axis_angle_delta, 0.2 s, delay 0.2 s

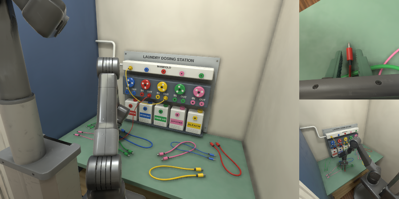R 400 239 33, -51 29 -81, 49 87 0, 25. Base. Camera -345 -300 663, 89 31 -35, 34 -94 4

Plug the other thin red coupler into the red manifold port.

position: -0.3 0.2 -1.4; rotation: -0.66 -0.60 -0.44 0.1; gripper: 0.0
base: 0.0 0.0 0.0
